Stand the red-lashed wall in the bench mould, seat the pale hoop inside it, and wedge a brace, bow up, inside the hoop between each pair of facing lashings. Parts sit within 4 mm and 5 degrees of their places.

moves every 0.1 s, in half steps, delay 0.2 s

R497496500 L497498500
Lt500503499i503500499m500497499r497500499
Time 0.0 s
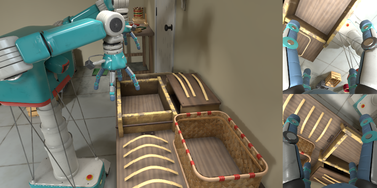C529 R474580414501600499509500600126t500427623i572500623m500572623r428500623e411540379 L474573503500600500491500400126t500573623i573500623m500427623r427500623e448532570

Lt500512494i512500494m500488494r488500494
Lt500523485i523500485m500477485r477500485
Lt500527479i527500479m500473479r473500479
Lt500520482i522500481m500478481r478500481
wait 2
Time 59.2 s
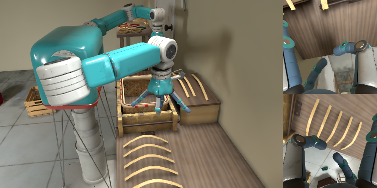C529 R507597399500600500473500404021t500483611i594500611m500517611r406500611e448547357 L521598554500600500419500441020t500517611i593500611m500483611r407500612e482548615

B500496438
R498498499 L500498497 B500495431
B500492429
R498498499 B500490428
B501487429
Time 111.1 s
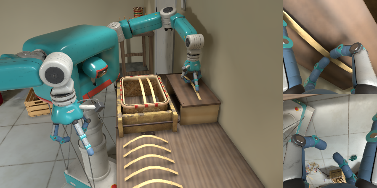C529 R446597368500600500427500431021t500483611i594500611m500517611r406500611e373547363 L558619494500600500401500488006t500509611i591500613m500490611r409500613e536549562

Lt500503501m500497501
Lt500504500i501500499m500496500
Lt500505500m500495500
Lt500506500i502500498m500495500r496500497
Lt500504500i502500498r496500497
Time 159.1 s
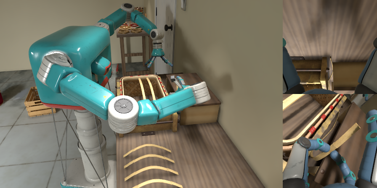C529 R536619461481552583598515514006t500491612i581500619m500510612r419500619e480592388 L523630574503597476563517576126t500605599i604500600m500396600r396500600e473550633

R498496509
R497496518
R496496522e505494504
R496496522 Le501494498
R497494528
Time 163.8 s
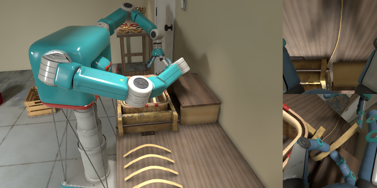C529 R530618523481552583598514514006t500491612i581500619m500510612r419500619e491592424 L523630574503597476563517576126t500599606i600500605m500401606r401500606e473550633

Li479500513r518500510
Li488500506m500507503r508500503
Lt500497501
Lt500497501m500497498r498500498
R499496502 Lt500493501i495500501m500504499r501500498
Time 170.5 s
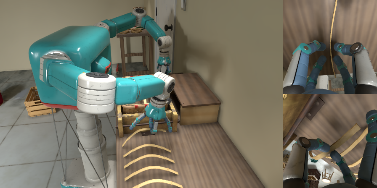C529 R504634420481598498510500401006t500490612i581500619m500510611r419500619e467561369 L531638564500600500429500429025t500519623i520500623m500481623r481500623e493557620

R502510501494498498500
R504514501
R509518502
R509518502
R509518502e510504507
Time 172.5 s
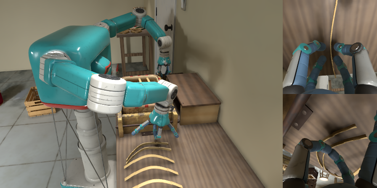C529 R508641420482598494512496401001t500492611i594500611m500507610r406500611e471563373 L531639564500600500429500429025t500519623i520500623m500481623r481500623e493557619

R495404484503496492500i501500499r499500499 L496522505
R494400475506496489500i503500497 L496522505500502500500
R492402467504496488500i503500497 L498518503
R491406458504496488500i503500497 L499514502
R490410453505496486500i502500498e436456475 L499512502
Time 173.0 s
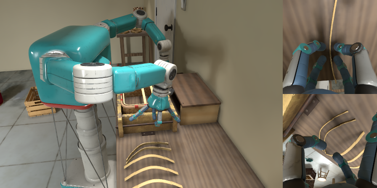C529 R507617416489599496514498401021t500483611i594500610m500517611r405500609e461551367 L531645565499600500428500430025t500519623i520500623m500481623r481500623e494560619

R490420453504496488500e440466477 L497510500
R491436456503498490500 L497508500
R493464462502498494500i502500498 L500508500
R495492474 L500506500
R497504488
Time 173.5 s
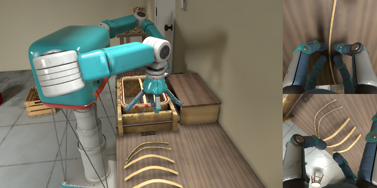C529 R506597404500600500517500401021t500483611i593500611m500517611r405500610e446543361 L531649565500600500428500430025t500519623i520500623m500481623r481500623e495562619

R498502496i502500498 L499500502
hold
Ri502500498
Ri502500498
Ri504500496 L498498499
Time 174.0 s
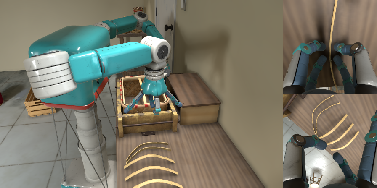C529 R505598401500600500517500402021t500483611i592500613m500517611r405500610e445544360 L531650565500600500428500430025t500519623i520500623m500481623r481500623e495563619

L498500499
L498502499
L497504500
hold
L498502499
L498504499
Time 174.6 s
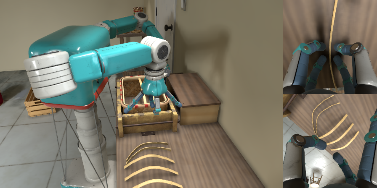C529 R505598401500600500517500402021t500483611i592500612m500517611r405500610e445544360 L531651565500600500428500430025t500519623i519500623m500481623r481500623e495563619

L499498502
hold
Lm500499500
L498498499
hold
Li501500500
hold
L499496502500502500500
L499494502t500497500i497500500m500504500r504500500
Lt500496500i496500500r505500500
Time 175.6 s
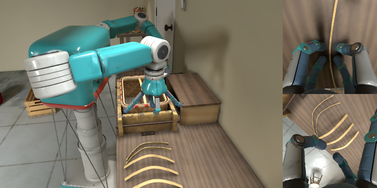C529 R505598401500600500517500402021t500483611i592500612m500517611r405500610e445544360 L531651565500600500428500431026t500519623i520500623m500480623r480500623e495563619

Lt500496500i495500500m500505500r505500500
Lt500496500i495500500m500505500r505500500
Lt500496500i495500500m500505500r505500500
Lt500496500i495500500m500505500r505500500
Lt500496500i495500500m500505500r506500500
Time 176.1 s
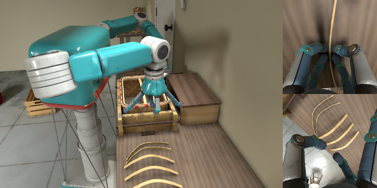C529 R505598401500600500517500402021t500483611i592500612m500517611r405500610e445544360 L531651565500600500428500431014t500514623i514500623m500486623r487500623e495563619

Lt500496500i495500500m500505500r506500500
Lt500496501i495500500m500505500
Lt500497500i499500499m500501499r501500499
Lt500497498i494500496m500506496r507500496
Lt500495496i490500494m500510494r512500493
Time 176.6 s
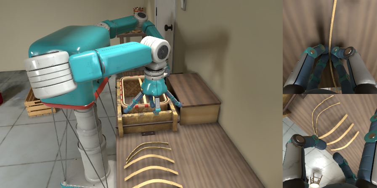C529 R505598401500600500517500402021t500483611i592500612m500517611r405500610e445544360 L531651565500600500428500431005t500509624i510500624m500490624r491500625e495563619

Lr511500494
hold
Lm500508496
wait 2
L500492510
L502488524
L506486539
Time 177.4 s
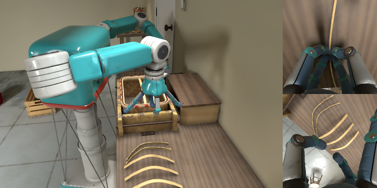C529 R505598401500600500517500402021t500483611i592500612m500517611r405500610e445544360 L531651566500600500428500431004t500508622i509500623m500491623r492500623e494563619

L507484550
L508472549
L506452539
L503426522
L500404507
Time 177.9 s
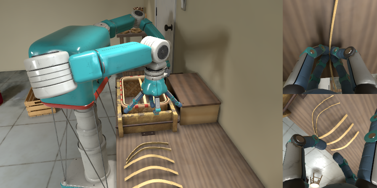C529 R505598401500600500517500402021t500483611i592500612m500517611r405500610e445544360 L533645577500600500428500431004t500508622i509500623m500491623r492500623e488559625

L502396494
L505398484500498500500
L513418452500496500500e517468478
L522440424500496500500
L527456408500496500500
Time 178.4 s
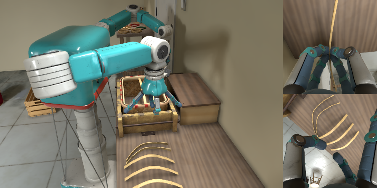C529 R505597401500600500517500402021t500483611i592500612m500517611r405500610e445544360 L534620576500600499428500430004t500508622i509500623m500491623r492500623e485549625

L528464403500496500500
L527468400500496500500
L527472400
L527474400501496498500
L527476400e542492414
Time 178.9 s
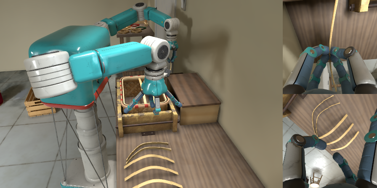C529 R505598401500600500517500402021t500483611i592500612m500517611r405500610e445544360 L541610550500600500431500428004t500508622i509500623m500491623r492500623e501547607

L527478400498496499500e538490406
L529478399i492500496
L529482399500496500500
L527484400
L529488399498496499500
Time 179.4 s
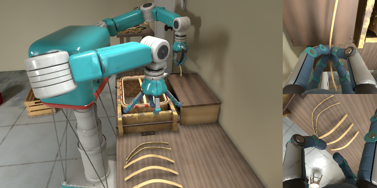C529 R505598401500600500517500402021t500483611i592500612m500517611r405500610e445544360 L550604522500600500433500426004t500508622i509500623m500491623r492500623e511546580

L529494402500496497500
L523508412500496493500
L519516429501496488500
L509512462501496478500
L501504488502498467500
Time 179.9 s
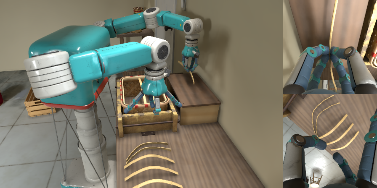C529 R505598401500600500517500402021t500483611i592500612m500517611r405500610e445544360 L557604496502600500436502423004t500508622i509500623m500491623r492500623e512550553

L496500502502500464500
L494502501502502464500
L496502499503500462500
L494502501504500465500
L494502501504500465500
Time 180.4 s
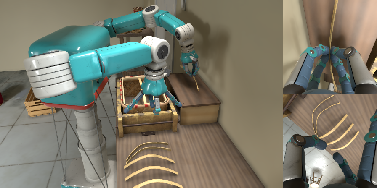C529 R505598401500600500517500402021t500483611i592500612m500517611r405500610e445544360 L558606493532595503441523423004t500508622i509500623m500491623r492500623e512545557

L494502501504500465500e492478494
L496502499504500465500
L496502499504500465500
L496502499504500465500
L496504499505500464500
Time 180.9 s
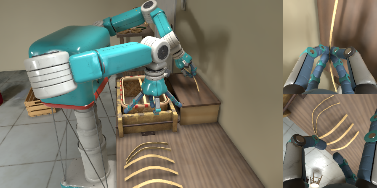C529 R505598401500600500517500402021t500483611i592500612m500517611r405500610e445544360 L558607493562579507452544424004t500508622i509500623m500491623r492500623e510540556

L496504499503500462500
L497502500502500464500
L496502502504500465500
L497504500504500468500
L496506499502500474500
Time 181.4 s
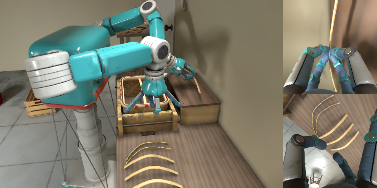C529 R505598401500600500517500402021t500483611i592500612m500517611r405500610e445544360 L559608493584553509470560426004t500508622i509500623m500491623r492500623e509541549

L497510500503500480500
L497520500501500488500
L497528500501500496500
L499528502
L499522502
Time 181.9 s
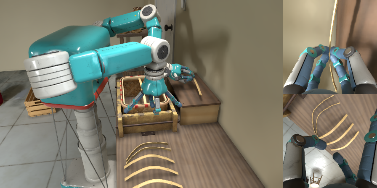C529 R505598401500600500517500402021t500483611i592500612m500517611r405500610e445544360 L558612493593536510482566427004t500508622i509500623m500491623r492500623e509547543

L497514500
hold
hold
hold
hold
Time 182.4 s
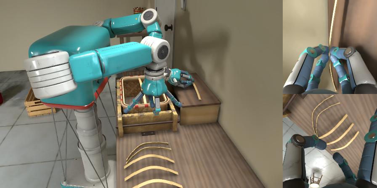C529 R505598401500600500517500402021t500483611i592500612m500517611r405500610e445544360 L558617493593536510482566427004t500508622i509500623m500491623r492500623e510550542

hold
L500494500
hold
hold
L497498500
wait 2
Lt500495497i493499497r509499495
L497500500
L497502500
L499502502
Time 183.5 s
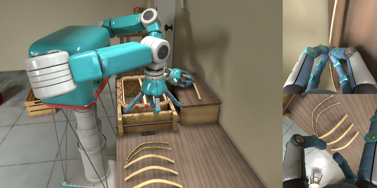C529 R505598401500600500517500402021t500483611i592500612m500517611r405500610e445544360 L558617493593536510482566427004t500508622i509500623m500491623r492500623e510550542

L499502502
L497502500
L497502500
L499504502
L500496500
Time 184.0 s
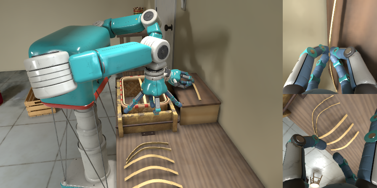C529 R505598401500600500517500402021t500483611i592500612m500517611r405500610e445544360 L558618493593536510482566427004t500508622i509500623m500491623r492500623e510550542

L497496500
Lr509499495
Lr509499495
Lr509499495
Li492499495r509499495
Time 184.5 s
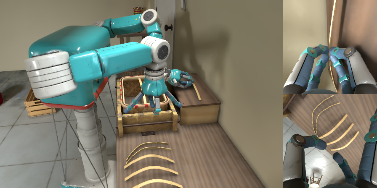C529 R505598401500600500517500402021t500483611i592500612m500517611r405500610e445544360 L558618493593536510482566427003t500508622i509500623m500491623r492500623e510550542

L500498500
L500500500
Li492499496r509499495
L497502500
hold
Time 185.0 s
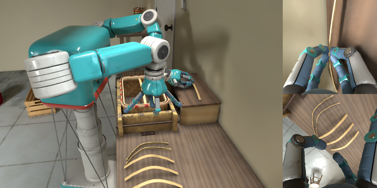C529 R505598401500600500517500402021t500483611i592500612m500517611r405500610e445544360 L558618493593536510482566427003t500508622i509500623m500491623r492500623e510550542

L499496502i492499496r509499496
hold
L498498499
L498498499
Li492499496r509499495
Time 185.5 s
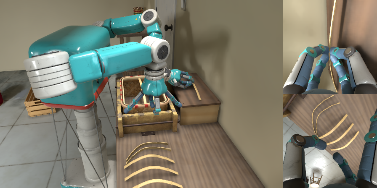C529 R505598401500600500517500402021t500483611i592500612m500517611r405500610e445544360 L558618493593536510482566427003t500508622i509500623m500491623r492500624e510550542

Li492499496r509499495
Lt500497498i494499497m500506497r507499496
L496498499t500498499i495499498m500505498r506499497
L493498500i495499498r506499497
L493498500i495499498r506499497
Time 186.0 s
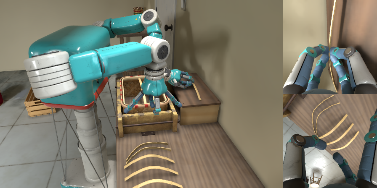C529 R505598401500600500517500402021t500483611i592500612m500517611r405500610e445544360 L558618493593536510482566427004t500508622i509500623m500491623r492500623e510550542

L493498500t500498499i496499498m500505498r505499498
L493498500i496499498m500504498r505499498
L493498500t500499500i497499499m500503499r503499499
Li499500500m500501500r501500500
Lt500501500i501500500m500499500r500500499
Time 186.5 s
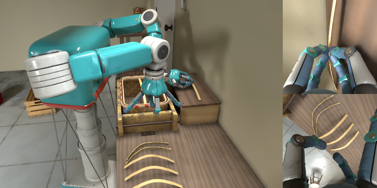C529 R505598401500600500517500402021t500483611i592500612m500517611r405500610e445544360 L557618493593536510482566427005t500509623i510500623m500491623r491500624e510550542

L497498500t500502499i502500499m500498499r498500499
Lt500504499i504500499m500496499r497500499
Lt500504500i505500500m500496500r496500500
Lt500503500m500496500
Lt500501500
